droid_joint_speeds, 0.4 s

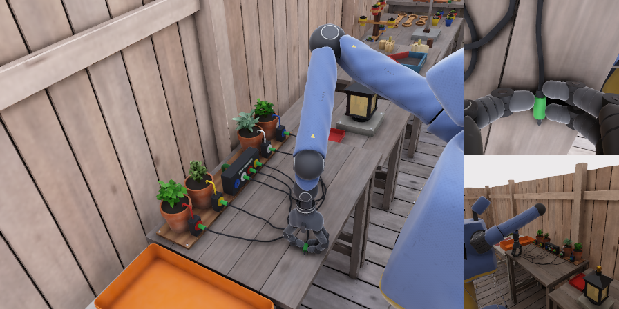R joints 114 -1 -113 129 -58 6 10, 436 134 852, 0 -1 -100, -90 -44 1, 10, tips 0 -20 158, 15 10 160, -15 16 160. Torso joints 609. Base. Camera -112 859 1913, 63 -52 -58, -70 -71 -12

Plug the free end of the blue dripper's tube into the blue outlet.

[0.00, 0.00, 0.00, 0.00, 0.00, 0.00, 0.00, 1.00, 0.000, 0.049, -0.028, 0.000, -0.032, -0.022, 0.000, -0.039, -0.023, 0.000, 0.000, 0.000, 0.000]
